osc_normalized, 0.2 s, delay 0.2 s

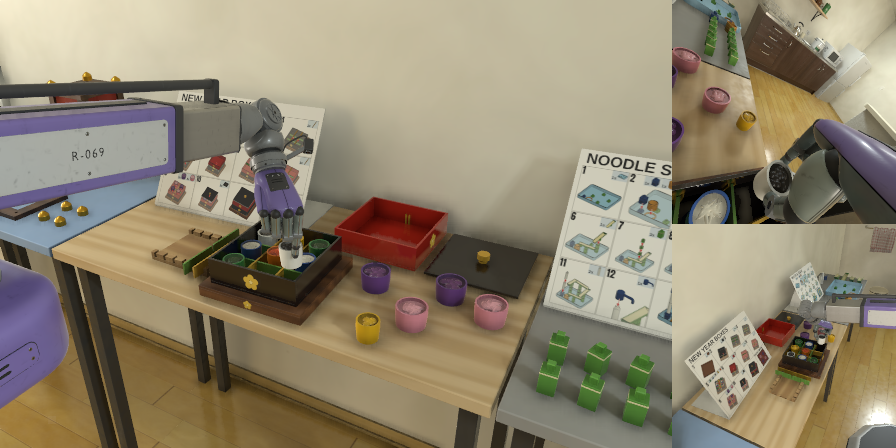R 573 -113 131, -4 -4 -100, -66 -75 6, 18, tips 15 19 122, 15 71 123, 7 32 71, -8 29 64, -17 31 57. Base. Camera -168 -598 619, 79 42 -45, 47 -88 0

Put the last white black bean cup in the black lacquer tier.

[0.000, 0.000, 0.000, 0.000, 0.000, 0.000, 0.93, -0.002, -0.014, 0.001, -0.003, 0.022, 0.003, 0.000, 0.003, 0.026, 0.004, 0.002, 0.028, 0.000, -0.001, 0.029, 0.000, 0.000, 0.000]
